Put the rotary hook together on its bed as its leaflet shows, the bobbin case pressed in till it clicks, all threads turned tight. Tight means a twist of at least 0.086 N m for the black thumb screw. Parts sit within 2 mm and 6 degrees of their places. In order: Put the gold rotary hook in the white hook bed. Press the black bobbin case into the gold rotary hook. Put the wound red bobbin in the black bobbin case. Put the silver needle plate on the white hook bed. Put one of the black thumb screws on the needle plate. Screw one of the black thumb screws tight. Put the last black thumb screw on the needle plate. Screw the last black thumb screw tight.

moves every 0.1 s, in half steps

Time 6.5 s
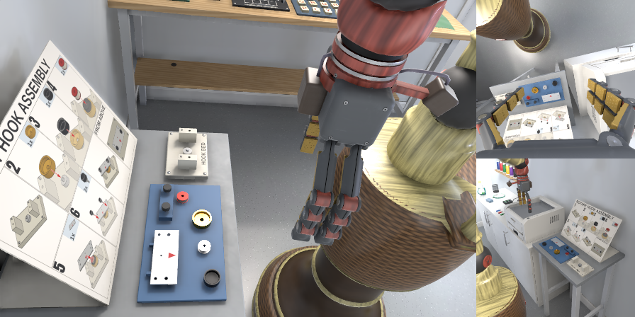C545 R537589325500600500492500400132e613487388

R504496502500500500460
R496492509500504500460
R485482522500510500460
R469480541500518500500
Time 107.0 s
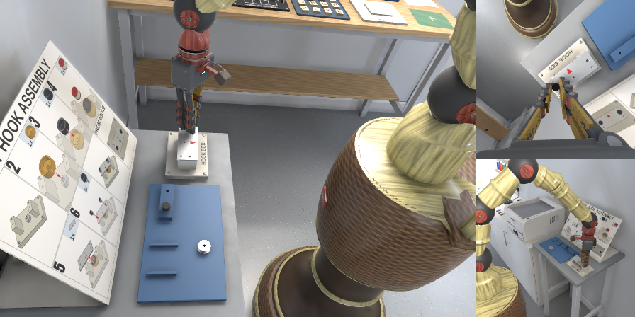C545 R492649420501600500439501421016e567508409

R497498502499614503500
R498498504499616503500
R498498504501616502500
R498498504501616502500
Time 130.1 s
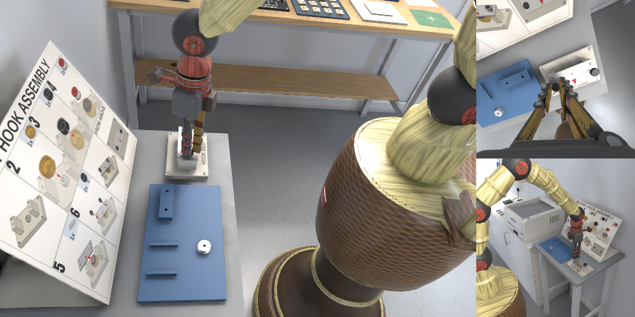C545 R494649398500600500525500597017e570507399

R504496502500546500500
R504496502500588500496
R504496502500610500500
R503496501500614500500
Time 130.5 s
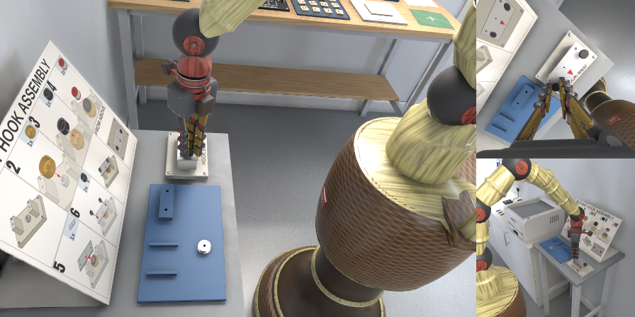C545 R494649398500600500576500565016e570507399

R503496501500616500500
R503496501500616500500
R503496501500614500500
R501496502498614501500
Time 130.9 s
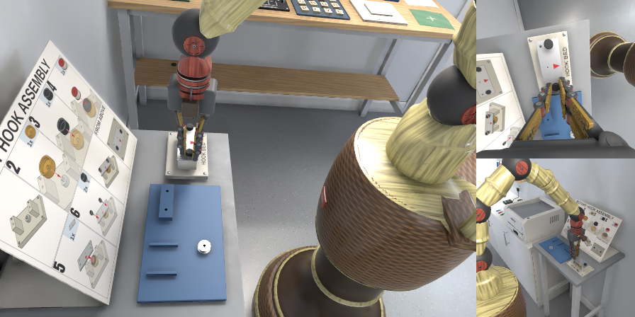C545 R494649398500600501599500489016e570507399

R501496502498616501500
R501496502498616501500
R501496502500614500500
R501496502500614500500
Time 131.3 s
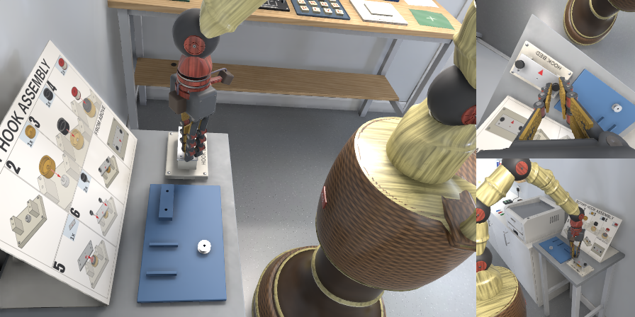C545 R494649398500600501559500419016e570507399

R500496500498616501500
R501496502498616501500
R501496502498616501500
R501496502500614500500
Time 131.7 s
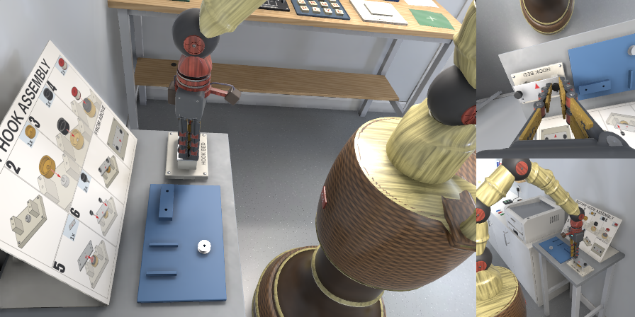C545 R494649398500600500481500402016e570507399

R499496503500614500500
R499496503500616500500
R499496503501616502500
R499496503501614502500
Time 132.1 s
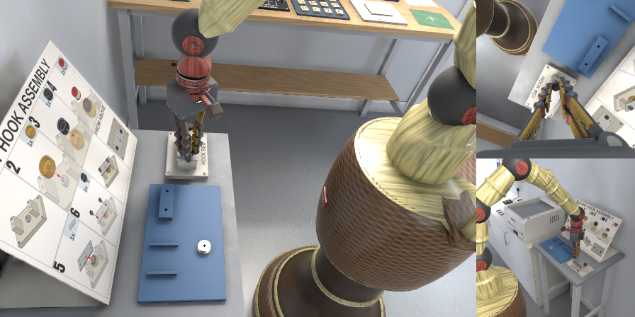C545 R494649398501600500415501447016e570507399

R499496503501614502500
R499496503501616502500
R499496503501616502500
R500496504501614502500
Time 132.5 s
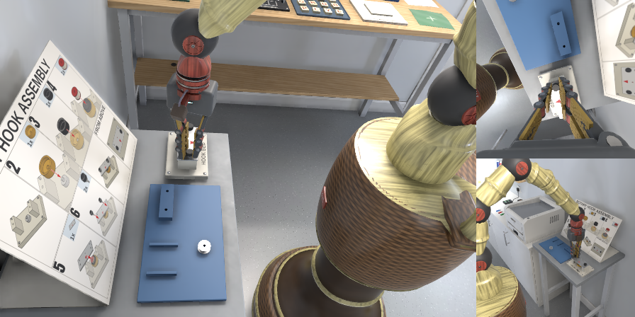C545 R494649398501600500404501526016e570507399

R500496504501614502500
R500496504501616502510
R500496504501616502509
R502496503501608502500
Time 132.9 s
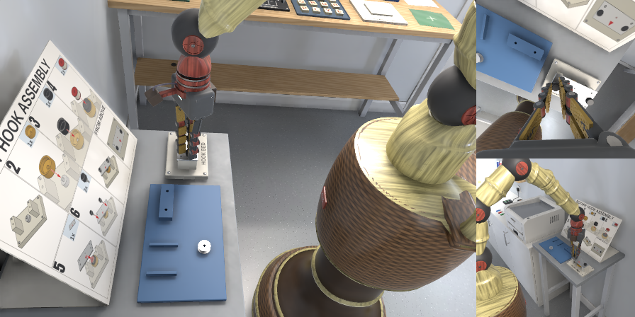C545 R494649398500600500453500588017e570507399

R502496503501570502500
Re487500501
R503498501500504500500
hold
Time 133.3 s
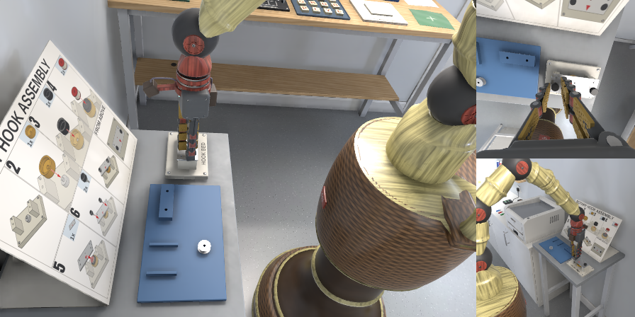C545 R494649398500600500473500596025e570507399

hold
hold
R504496502500454500500
R503496501500408500500
R501496502500386500500
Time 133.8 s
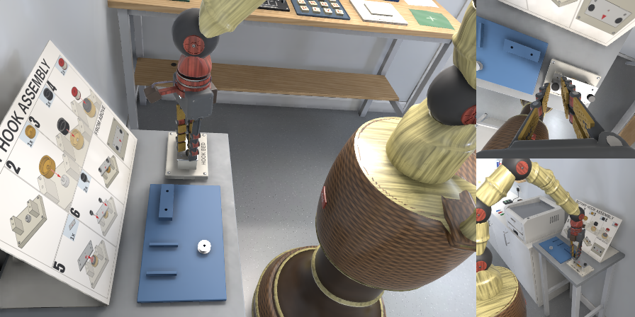C545 R494649398500600500445500583025e570507399

R501498502500386500500
R502498503500384500500
R504498502500384500500
R504496502500384500500
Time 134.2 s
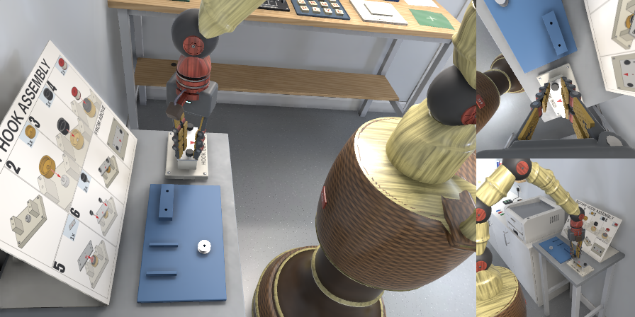C545 R494649398500600500401500516025e570507399

R503496501500386500500
R501496502500386500500
R501496502500384500500
R504496502500384500500
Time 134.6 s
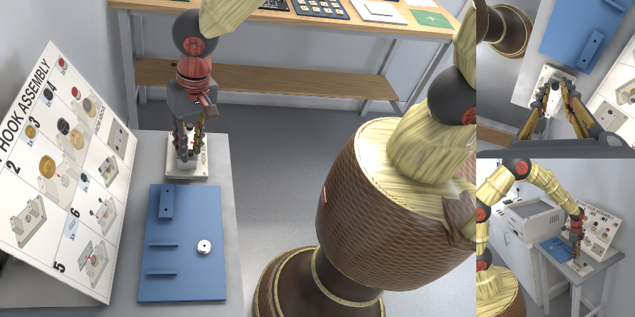C545 R494649398500600501421500439025e570507399

R504498502500386500500
R503498501499386498500
R501496502499384498500
R501496502500384500500
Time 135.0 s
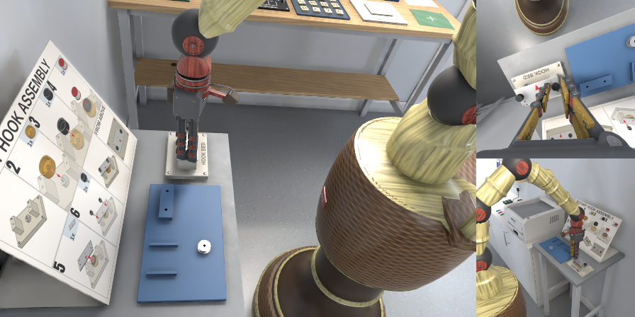C545 R494649398500600500491500400025e570507399

R504498502498386501500
R503498501500386500500
R501496502500384500500
R501496502500384500500
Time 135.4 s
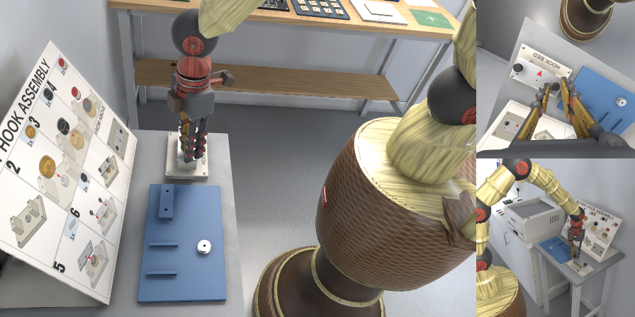C545 R494649398500600500567500426025e570507399

R504496502498386501500
R504498502498386501500
R503496501501384502500
R501496502501384502500
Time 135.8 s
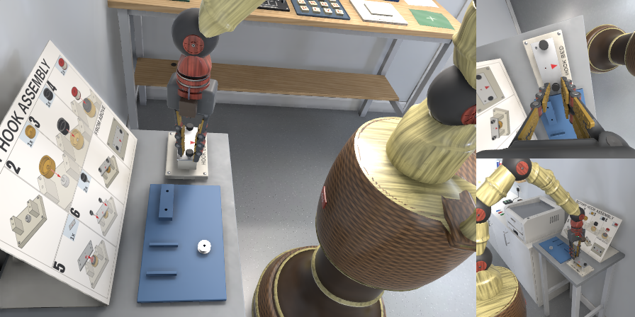C545 R494649398500600500600500499025e570507399

R501496502500384500500
R502498503500386500500
R503498501500386500488
R503496501500384500500
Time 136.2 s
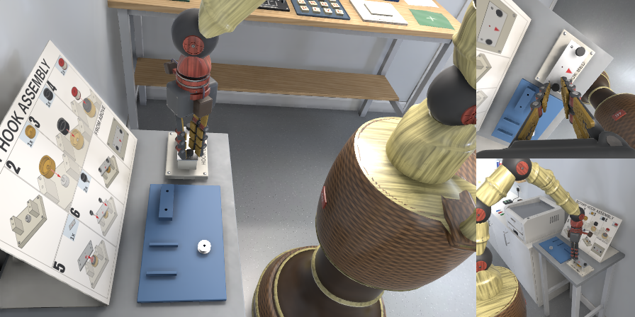C545 R494649398500600500569500573025e570507399

R503496501500392500500
R501496502498430501500
hold
hold
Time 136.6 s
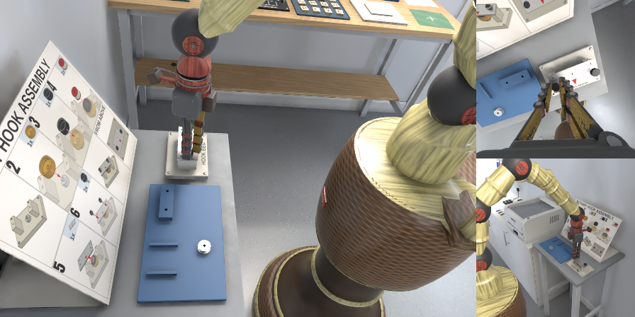C545 R494649398500600500524500597017e570507399

R502496503500508500500
R504496502500546500500
R504496502500588500500
R504496502500610500500
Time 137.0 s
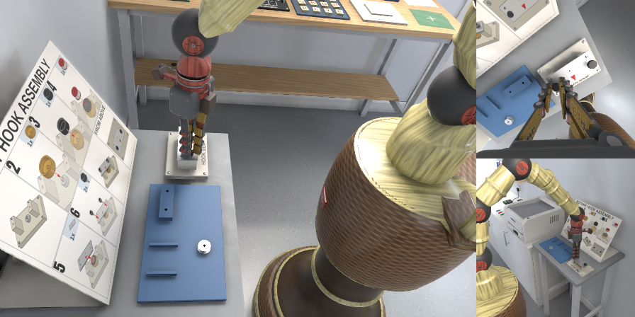C545 R494649398500600500552500585016e570507399

R504496502500614500500
R503496501500616500500
R503496501500616500500
R503496501500614500500
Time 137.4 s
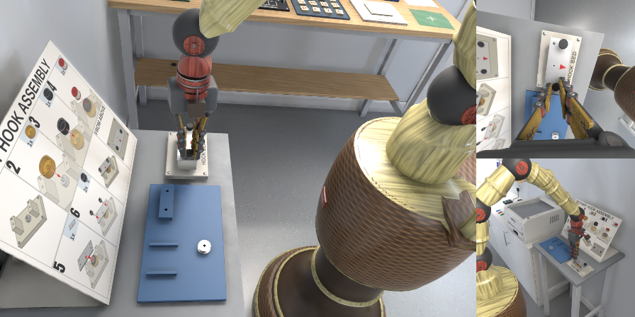C545 R494649398500600500598500520016e570507399

R503496501500614500500
R501496502500616500500
R501496502500616500500
R501496502498614501500
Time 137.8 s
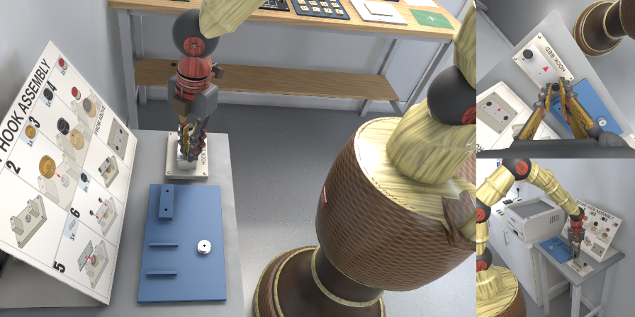C545 R494649398500600501581500442016e570507399

R501496502498614501500
R501496502498616501500
R500496500500616500500
R500496500500616500500
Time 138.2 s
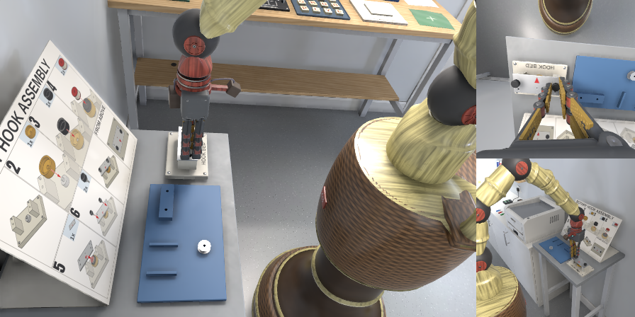C545 R494649398500600500512500401016e570507399

R499496503498614501500
R499496503499614503500
R499496503501616502500
R499496503500616500500
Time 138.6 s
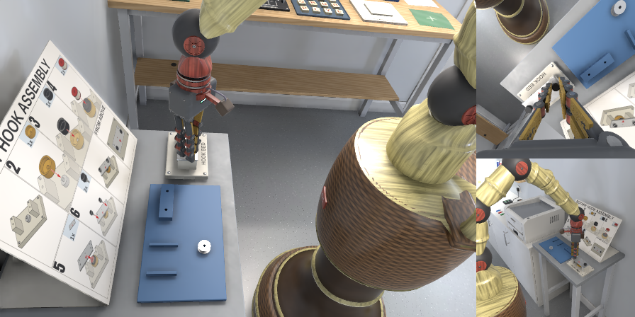C545 R494649398500600500436500423016e570507399

R499496503500616500500
R499496503501614502500
R499496503501614502500
R499496503501616502500
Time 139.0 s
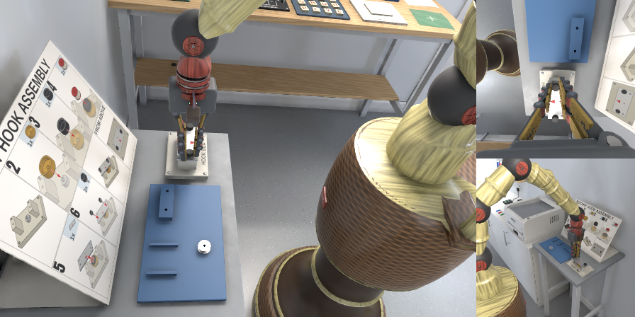C545 R494649398501600500400501495016e570507399

R500496504501616502500
R500496504501614502500
R500496504501614502510
R500496504501616502508
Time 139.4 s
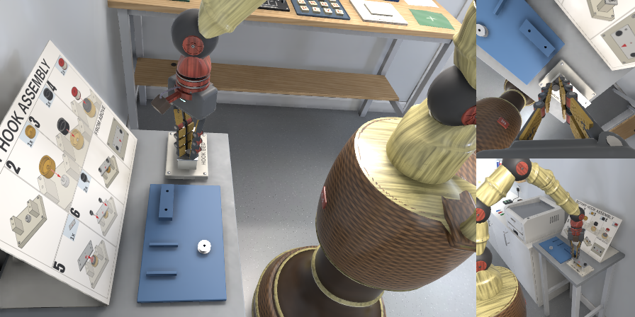C545 R494649398500600500428500570016e570507399

R502496503501608502500
R502496503501570502500
Re486500499
R503498501500504500500
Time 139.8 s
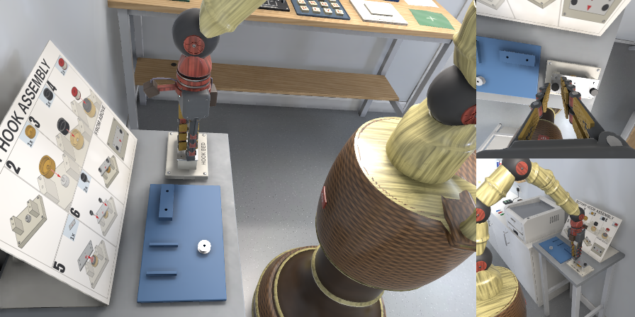C545 R494649398500600500472500596024e570507399

R503498501
hold
hold
R504496502500454500500
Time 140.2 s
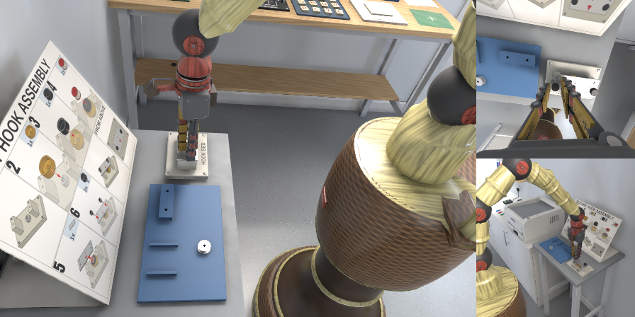C545 R494649398500600500470500595024e570507399

R502496503500408500500
R501496502500386500500
R501498502500386500500
R503498501500386500500
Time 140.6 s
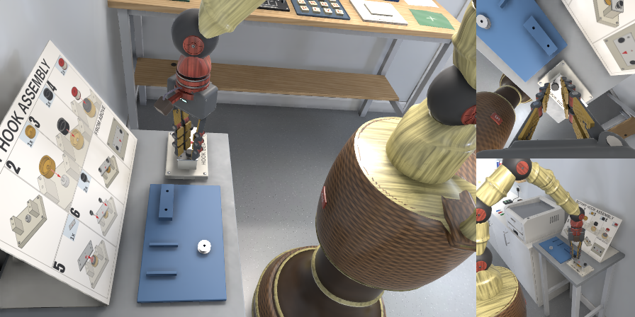C545 R494649398500600500411500545024e570507399

R503498501500386500500
R503496501500384500500
R504496502500384500500
R502496503500386500500
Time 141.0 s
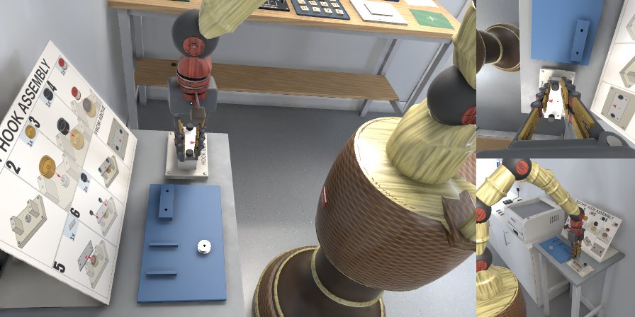C545 R494649398500600501406500465024e570507399

R502496503500386500500
R501496502500386500500
R503498501500384500500
R503498501500384500500
